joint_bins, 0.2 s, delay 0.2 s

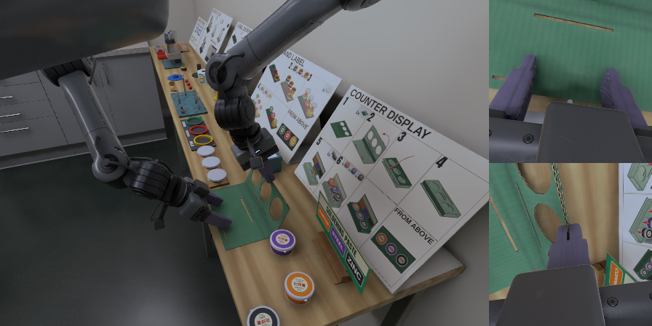R joints 76 0 -130 94 -68 -33 137, 377 -78 101, 32 -23 -92, 74 -54 39, 1. L joints 31 25 -122 93 43 -42 51, 270 -3 20, 58 -42 -70, -59 -81 0, 70. Torso joints 682. Base. Camera -124 -360 558, 66 47 -59, 57 -82 -1

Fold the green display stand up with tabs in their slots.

128 129 128 128 128 128 127 54 128 128 128 128 128 128 128 189 128 128 128 128
